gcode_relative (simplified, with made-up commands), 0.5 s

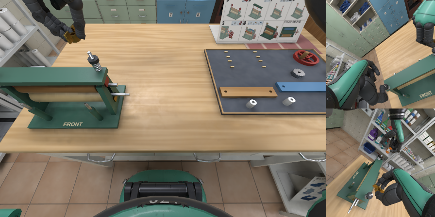R 427 177 251, 1 2 -100, 2 100 2, 8, tips 15 35 124, 24 60 125, 6 56 125, -10 43 56, -22 42 51. L 385 382 275, 1 1 -100, -100 -8 -1, 18, tips 17 -24 107, 17 -70 107, 6 -43 74, -10 -40 66, -21 -39 60. Base. Head 0 46. Camera 179 1 380, 50 0 -86, 0 -100 0

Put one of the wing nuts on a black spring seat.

T1 G91 G1 X0.8 Y-3.5 Z-10.0 A-0.5 B0.0 C0.8 S0.0
M100 (base) -0.1 -0.4 0.0
